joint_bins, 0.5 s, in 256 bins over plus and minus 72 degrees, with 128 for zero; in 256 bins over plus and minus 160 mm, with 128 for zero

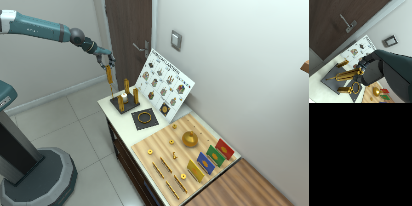R joints -52 38 77 27 -17, 486 545 295, 16 -7 -98, 43 90 0, 17, tips 15 31 124, 24 63 125, 6 63 125. Torso joints 738. Base. Camera 1116 -106 943, -30 61 -73, 88 47 3

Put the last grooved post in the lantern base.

127 129 132 123 126 7 128 128 128 128 128 128 128 128 128 128 128 128 128
